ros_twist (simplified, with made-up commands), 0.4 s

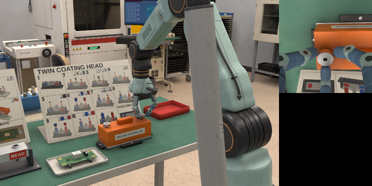R 434 -140 957, 0 0 -100, 71 71 -1, 30, tips 0 -23 146, 20 11 147, -20 12 146. Base. Camera -362 715 1394, 66 -70 -29, -73 -69 0

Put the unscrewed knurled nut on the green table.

twist: {linear: {x: 0.000, y: 0.000, z: 0.000}, angular: {x: 0.00, y: 0.00, z: -2.24}}
gripper: {position: 0.032}
thumb: {thumb_x: 0.000, thumb_y: 0.000, thumb_z: 0.000}
index: {index_x: 0.000, index_y: 0.000, index_z: 0.000}
middle: {middle_x: -0.003, middle_y: 0.000, middle_z: 0.000}
cmd_vel: {linear: {x: 0.000, y: 0.000}, angular: {z: 0.000}}
